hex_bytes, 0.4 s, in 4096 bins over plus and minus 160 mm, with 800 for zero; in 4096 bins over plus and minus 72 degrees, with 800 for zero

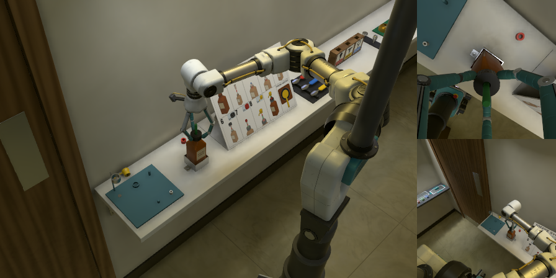R -35 1257 1198, 0 100 0, 67 0 75, 39, tips 0 -25 199, 22 13 199, -23 14 199. Base. Camera 1410, 1 73 68, 100 -1 0

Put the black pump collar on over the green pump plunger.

804802804800800800B9A8007C780983B8268037CA826803800800800
